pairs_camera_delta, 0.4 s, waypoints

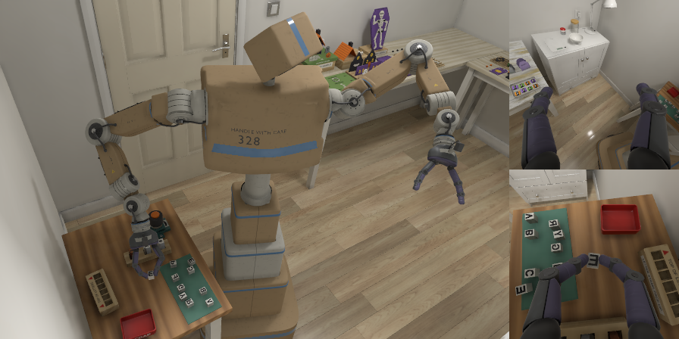R -347 346 1295, 17 98 8, -94 18 -30, 12, tips 0 -16 146, 0 13 146. L 546 69 1149, -24 92 -31, -95 -29 -12, 126, tips 0 75 146, 0 -74 147. Base. Camera 1229, 7 -75 -66

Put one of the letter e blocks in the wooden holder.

R: position x=-64 y=+0 z=-9 rotation rx=-2.1 ry=+20.6 rz=+19.1 grip=-12 thumb thumb_x=+0 thumb_y=+14 thumb_z=-6 index index_x=+0 index_y=-20 index_z=-10 | L: position x=+0 y=+0 z=+0 rotation rx=-0.1 ry=+0.0 rz=+0.0 | base forward=+0 left=+0 turn_left=+0.0
